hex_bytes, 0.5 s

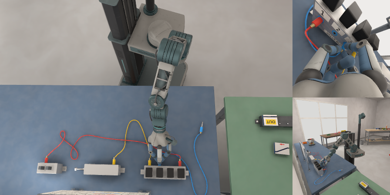R 5 1250 76, -1 63 -77, -100 0 1, 2, tips 0 -11 158, 25 0 157, 0 9 159, 24 0 99. Base. Camera 1292, -5 95 30, 100 5 0

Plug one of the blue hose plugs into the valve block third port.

7E17FE7D9800800800FFF8007F17FC8008008008008DA858800800800800800800
